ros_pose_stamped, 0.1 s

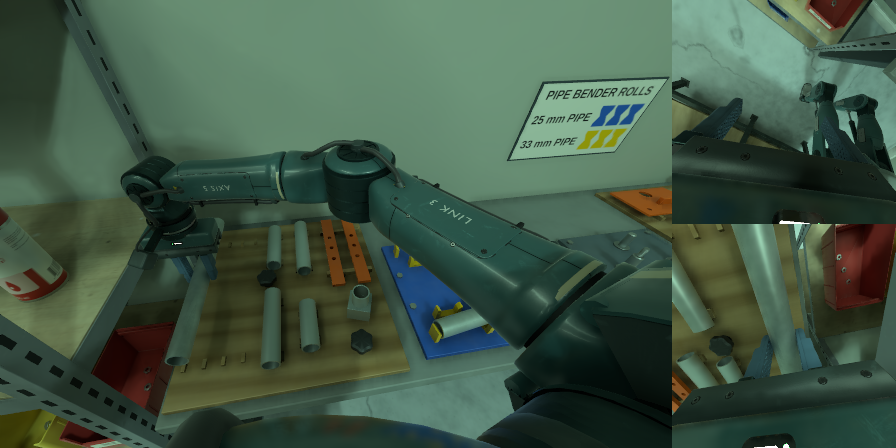R 518 75 80, 0 0 -100, 25 97 0, 32. L 201 421 175, 0 0 -100, 8 -100 0, 110. Base. Head -24 40. Camera 107 -34 488, 70 -31 -64, -41 -91 0
right_pose: {position: {x: 0.5182, y: 0.0745, z: 0.0803}, orientation: {x: -0.128, y: -0.992, z: -0.001, w: 0.002}}
right_gripper: {position: 0.0324}
left_pose: {position: {x: 0.2010, y: 0.4211, z: 0.1751}, orientation: {x: -0.999, y: -0.041, z: 0.000, w: 0.002}}
left_gripper: {position: 0.1100}
base: {forward: 0.0000, left: 0.0000, turn_left: 0.000}
head: {pan: -0.417, tilt: 0.698}

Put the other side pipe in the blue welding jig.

right_pose: {position: {x: 0.5172, y: 0.0712, z: 0.0856}, orientation: {x: -0.128, y: -0.992, z: -0.001, w: 0.001}}
right_gripper: {position: 0.0235}
left_pose: {position: {x: 0.2009, y: 0.4208, z: 0.1752}, orientation: {x: -0.999, y: -0.041, z: 0.000, w: 0.002}}
base: {forward: -0.0001, left: 0.0000, turn_left: 0.000}
